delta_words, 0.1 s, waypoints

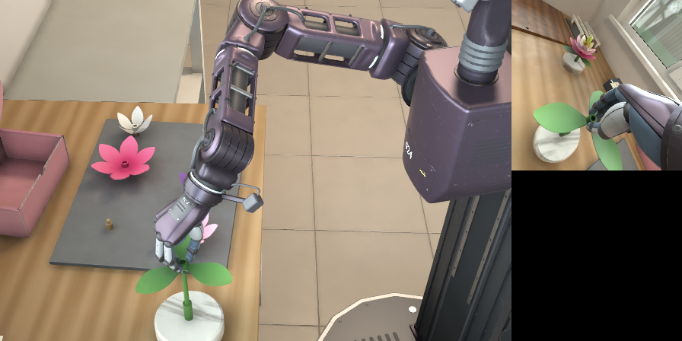R -113 817 676, 0 100 0, -82 0 -57, 8, tips 12 29 104, 20 51 105, 5 48 105, -9 36 47, -18 35 43. Base. Camera 1003, 0 68 73, 100 0 0

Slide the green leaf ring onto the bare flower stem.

R left 1 down 12 away 1 tipnear 4 tipleft 3 close 8t502509497i499495498m500496498r500499501l500500500 B500500500
